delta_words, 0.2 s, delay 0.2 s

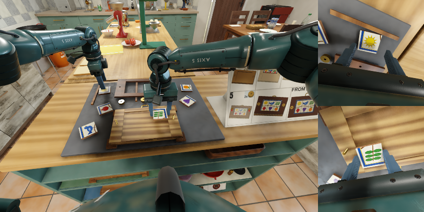R 3 356 341, -1 100 0, -99 -1 -12, 55. L -277 343 532, 1 100 0, -25 0 97, 69. Base. Camera 404, 0 69 73, 100 0 0

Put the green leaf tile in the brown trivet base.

R right 1 down 4 away 2 close 10 L right 0 B500500500
